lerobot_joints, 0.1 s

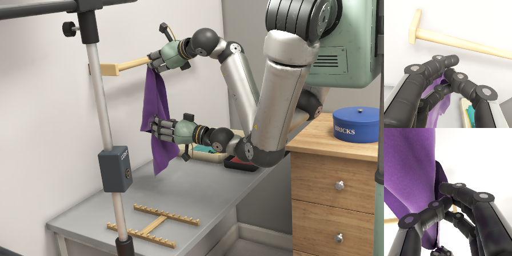R joints 22 -4 -78 74 72 -9 -76, 594 105 1003, 99 7 14, -8 100 1, 0, tips 0 -3 143, 23 -3 143, 0 11 150, -23 -5 143. L joints 14 -6 -34 131 55 -64 62, 603 64 1195, 94 -19 -27, -12 -96 25, 0, tips 0 3 143, 23 5 143, 0 -12 149, -23 7 143. Torso joints 815. Base. Camera -246 1092 1393, 55 -78 -31, -83 -55 -9
{"right_j1.pos": 21.6, "right_j2.pos": -3.7, "right_j3.pos": -78.1, "right_j4.pos": 73.8, "right_j5.pos": 71.6, "right_j6.pos": -8.6, "right_j7.pos": -75.7, "right_grip.pos": 0, "right_thumb_x.pos": 0.0, "right_thumb_y.pos": -2.9, "right_thumb_z.pos": 143.1, "right_index_x.pos": 23.0, "right_index_y.pos": -2.8, "right_index_z.pos": 143.2, "right_middle_x.pos": 0.0, "right_middle_y.pos": 10.6, "right_middle_z.pos": 149.8, "right_ring_x.pos": -23.0, "right_ring_y.pos": -4.8, "right_ring_z.pos": 143.4, "left_j1.pos": 14.4, "left_j2.pos": -5.7, "left_j3.pos": -34.2, "left_j4.pos": 131.0, "left_j5.pos": 55.4, "left_j6.pos": -63.8, "left_j7.pos": 62.5, "left_grip.pos": 0, "left_thumb_x.pos": 0.0, "left_thumb_y.pos": 3.1, "left_thumb_z.pos": 143.4, "left_index_x.pos": 23.0, "left_index_y.pos": 5.3, "left_index_z.pos": 143.2, "left_middle_x.pos": 0.0, "left_middle_y.pos": -12.4, "left_middle_z.pos": 148.9, "left_ring_x.pos": -23.0, "left_ring_y.pos": 7.5, "left_ring_z.pos": 142.8, "t1.pos": 814.8, "forward.pos": 0.0, "left.pos": 0.0, "turn_left.pos": 0.0}

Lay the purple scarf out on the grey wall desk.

{"right_j1.pos": 21.0, "right_j2.pos": -2.3, "right_j3.pos": -78.5, "right_j4.pos": 76.4, "right_j5.pos": 71.3, "right_j6.pos": -8.6, "right_j7.pos": -76.5, "right_grip.pos": 0, "right_thumb_x.pos": 0.0, "right_thumb_y.pos": 8.1, "right_thumb_z.pos": 137.1, "right_index_x.pos": 23.0, "right_index_y.pos": -3.0, "right_index_z.pos": 143.2, "right_middle_x.pos": 0.0, "right_middle_y.pos": -6.5, "right_middle_z.pos": 142.4, "right_ring_x.pos": -23.0, "right_ring_y.pos": -5.1, "right_ring_z.pos": 143.3, "left_j1.pos": 14.4, "left_j2.pos": -5.7, "left_j3.pos": -34.1, "left_j4.pos": 130.9, "left_j5.pos": 55.3, "left_j6.pos": -63.8, "left_j7.pos": 62.6, "left_grip.pos": 0, "left_thumb_x.pos": 0.0, "left_thumb_y.pos": -8.7, "left_thumb_z.pos": 136.9, "left_index_x.pos": 23.0, "left_index_y.pos": 5.0, "left_index_z.pos": 143.0, "left_middle_x.pos": 0.0, "left_middle_y.pos": 3.3, "left_middle_z.pos": 142.6, "left_ring_x.pos": -23.0, "left_ring_y.pos": 6.8, "left_ring_z.pos": 142.5, "t1.pos": 815.0, "forward.pos": 0.0, "left.pos": 0.0, "turn_left.pos": 0.0}
